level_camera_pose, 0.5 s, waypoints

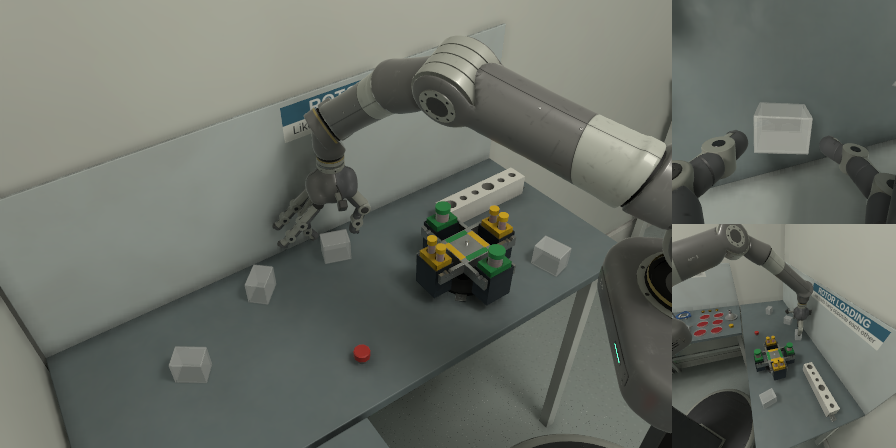R -63 896 1026, -3 100 -1, -98 -3 -21, 72, tips 0 -49 176, 30 122 160, 0 47 178, -30 125 157. Base. Camera 980, -4 65 76, 100 6 0
R484724506497600499402497479072t500500500i500500500m500500500r500500500 B500500500

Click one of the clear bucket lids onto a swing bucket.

R484731507497600499402497480058t500508500i500504497m500492500
